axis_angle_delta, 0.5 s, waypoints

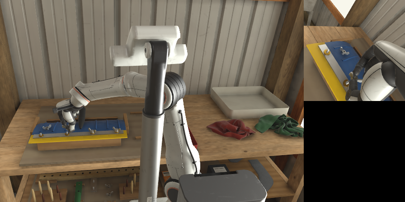R 534 454 124, 7 4 -100, 86 50 9, 4, tips 25 47 154, 26 82 157, 9 63 93, -14 59 83, -31 58 76. Base. Camera -583 269 861, 87 -18 -47, -17 -98 6

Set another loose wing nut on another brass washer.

position: -0.1 0.1 -0.9; rotation: -0.87 0.39 0.29 2.0; gripper: 0.0; thumb: 0.0 0.2 -0.1; index: 0.1 -0.4 -0.2; middle: 0.0 0.0 0.1; ring: 0.0 0.1 0.1; little: 0.1 0.0 -0.1
base: 0.0 0.0 0.0
